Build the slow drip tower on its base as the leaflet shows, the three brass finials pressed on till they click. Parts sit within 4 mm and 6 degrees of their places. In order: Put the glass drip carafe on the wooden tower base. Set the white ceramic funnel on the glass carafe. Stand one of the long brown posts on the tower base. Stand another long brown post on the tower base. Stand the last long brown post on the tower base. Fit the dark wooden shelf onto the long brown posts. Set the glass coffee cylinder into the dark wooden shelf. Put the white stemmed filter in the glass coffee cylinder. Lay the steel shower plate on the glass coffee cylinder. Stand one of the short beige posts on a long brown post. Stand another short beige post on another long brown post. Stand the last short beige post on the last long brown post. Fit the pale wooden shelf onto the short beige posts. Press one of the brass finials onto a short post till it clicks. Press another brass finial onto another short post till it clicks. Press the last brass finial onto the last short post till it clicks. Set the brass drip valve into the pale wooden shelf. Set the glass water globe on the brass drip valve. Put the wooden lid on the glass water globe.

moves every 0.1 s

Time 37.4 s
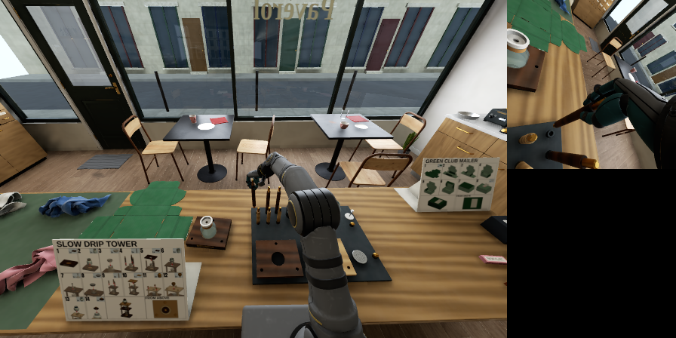C538 R497638395500600500426500567011t514529604i520552605m505553605e528570304 E499538

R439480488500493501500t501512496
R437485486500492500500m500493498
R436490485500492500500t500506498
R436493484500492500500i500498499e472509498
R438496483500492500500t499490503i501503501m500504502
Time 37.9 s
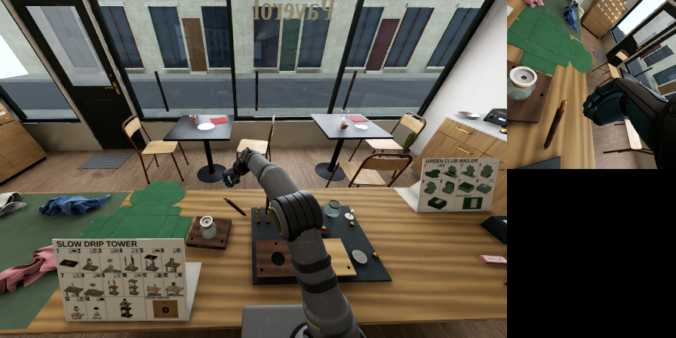C538 R471632390500600500419500559000t514539601i519547604m505546603e518571303 E499538

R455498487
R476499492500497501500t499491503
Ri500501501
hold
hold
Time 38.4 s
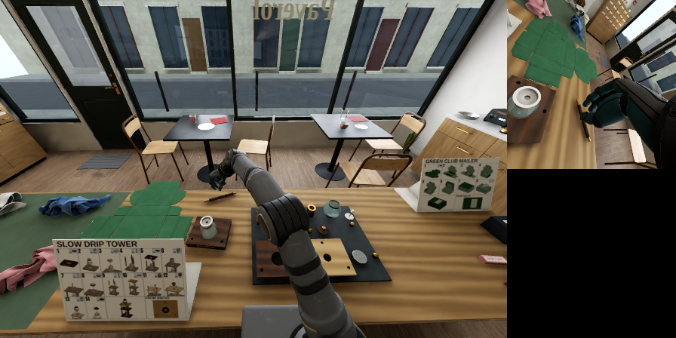C538 R460631386500600500416500555010t513528604i520550605m505550605e513573303 E499538

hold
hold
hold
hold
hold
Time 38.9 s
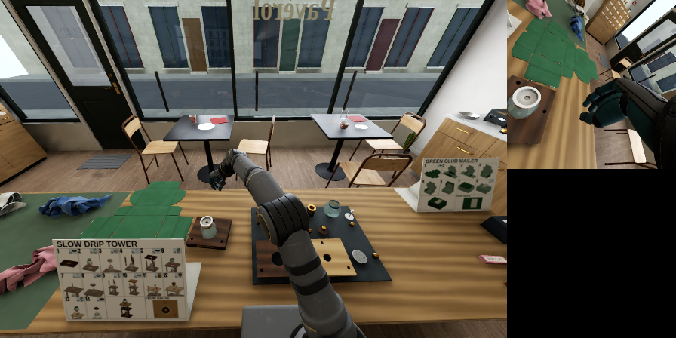C538 R460631387500600500416500555010t513528604i520550605m505550605e513573303 E499538

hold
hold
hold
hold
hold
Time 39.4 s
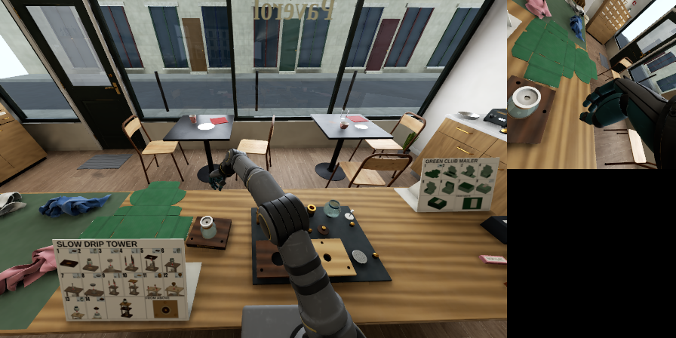C538 R460631387500600500416500555010t513528604i520550605m505550605e513573303 E499538

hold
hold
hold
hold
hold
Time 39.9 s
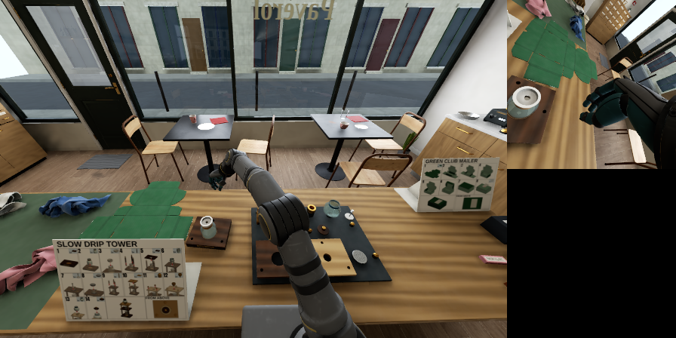C538 R460631387500600500416500555010t513528604i520550605m505550605e513573303 E499538

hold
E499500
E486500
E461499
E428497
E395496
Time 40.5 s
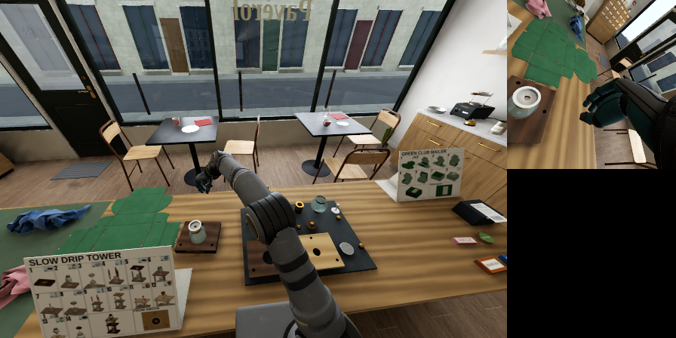C537 R439631380500600500410500543010t513528604i520550605m505550605e503573305 E492538

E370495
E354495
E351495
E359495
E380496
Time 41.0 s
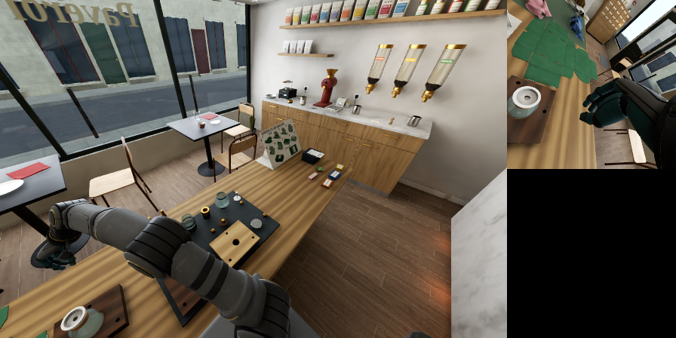C536 R351632302500600500404500471010t513528604i520550605m505550605e449574289 E450536

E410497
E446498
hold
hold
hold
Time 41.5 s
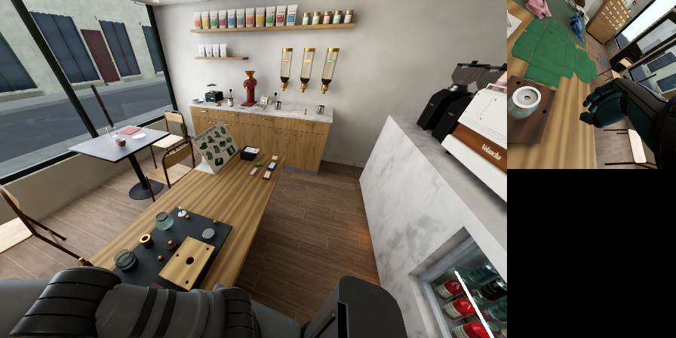C535 R335632253500600500418500443010t513528604i520550605m505550605e432574272 E431535

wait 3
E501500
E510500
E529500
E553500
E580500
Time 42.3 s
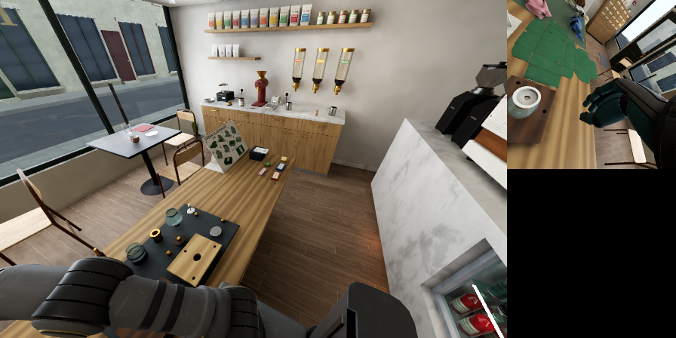C535 R338632268500600500413500451010t513528604i520550605m505550605e437574277 E437535

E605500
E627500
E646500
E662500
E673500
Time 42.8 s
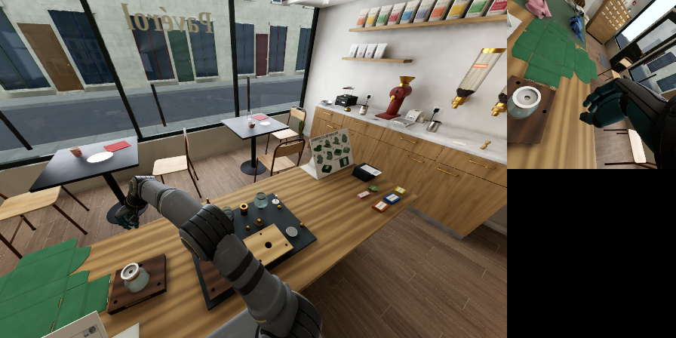C535 R398632358500600500401500516010t513528604i520550605m505550605e481574303 E475535

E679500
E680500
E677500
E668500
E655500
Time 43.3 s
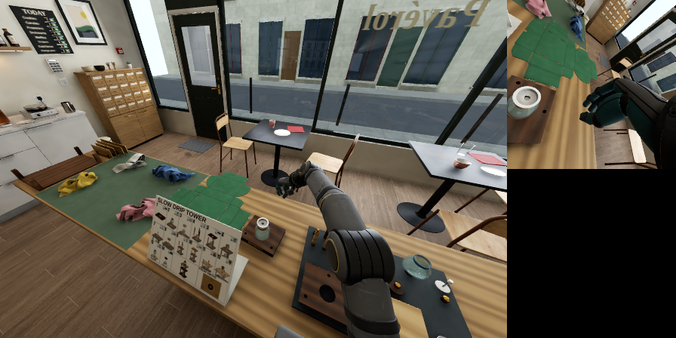C535 R546632382500600500456500590010t513528604i520550605m505550605e549574283 E530535

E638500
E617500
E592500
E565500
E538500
